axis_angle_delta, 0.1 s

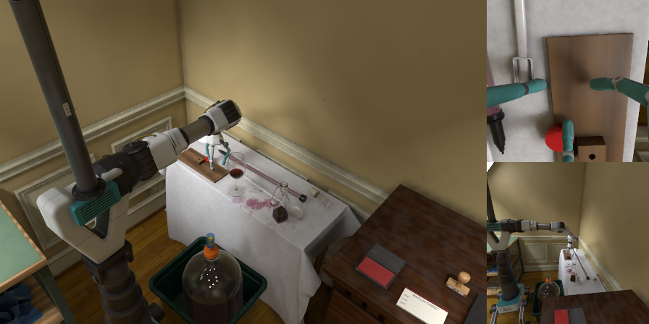R 236 -785 731, 0 0 -100, 60 80 -1, 64, tips 0 -38 200, 33 19 199, -33 19 200. Base. Camera -787 329 1992, 47 -61 -64, -79 -62 2

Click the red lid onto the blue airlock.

position: 0.8 -0.2 1.8; gripper: 6.4; thumb: 0.0 0.0 0.0; index: 0.0 0.0 0.0; middle: 0.1 0.0 0.0
base: 0.0 0.0 0.0
